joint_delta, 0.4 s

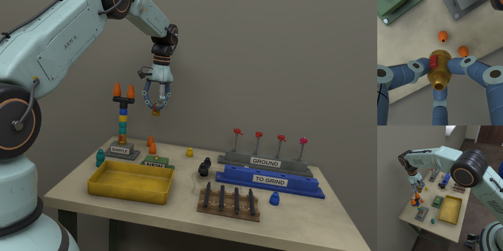R joints 14 43 61 3 73 -42, 601 -149 192, -4 3 -100, 90 45 -2, 22, tips 0 -19 146, 16 9 146, -17 10 146. Torso joints 304. Base. Camera -429 -356 469, 95 8 -31, 11 -99 10

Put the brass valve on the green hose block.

R533419713494356292485t500514493i482490489m519489489 B500500500
